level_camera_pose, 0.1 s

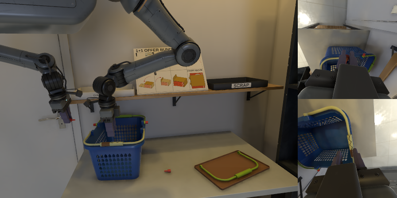R -177 302 720, 0 98 20, -1 20 -98, 36. L -403 268 802, 0 94 34, 1 -34 94, 13. Base. Camera 1372, -1 23 97, 100 5 0
R456575430500598520499520402036 L399567451500594534501466594013 B500500500

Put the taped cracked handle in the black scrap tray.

R452576429500598521499521402036 L399567451500594534501466594000
